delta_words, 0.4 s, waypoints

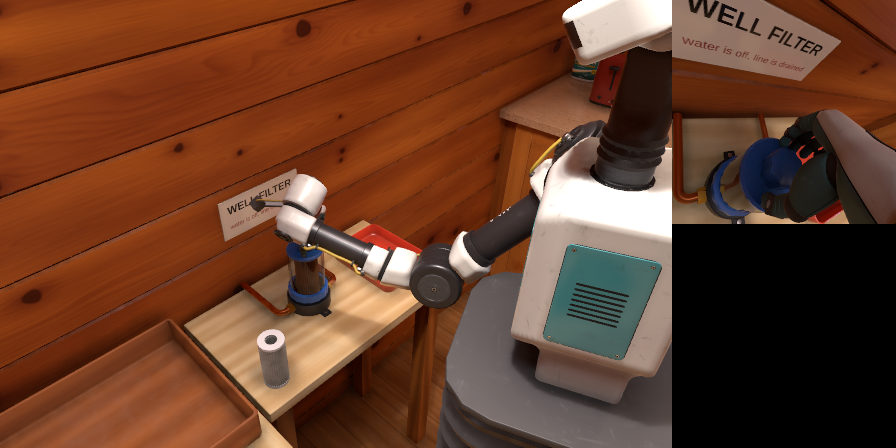R -104 763 997, -1 100 -1, -5 1 100, 58, tips 15 10 124, 21 83 125, 4 83 126, -13 83 121, -27 86 109. Base. Camera 956, -2 58 81, 100 4 0

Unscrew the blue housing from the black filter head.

R right 1 up 1 away 2 cw 41 tipright 1 close 1t500499500i500501500m500500499r500500500l500500500 B500500500
